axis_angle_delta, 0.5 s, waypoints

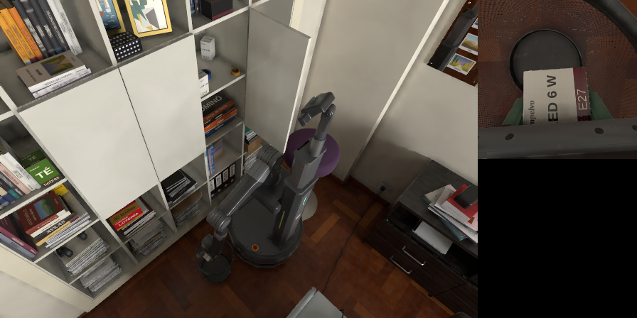R 97 465 235, 0 6 -100, 100 7 0, 59. Camera -512 827 2237, 43 -43 -79, -69 -72 2

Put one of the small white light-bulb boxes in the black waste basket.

position: 0.0 0.0 -5.0; rotation: 0.77 0.13 -0.62 0.9; gripper: 5.4
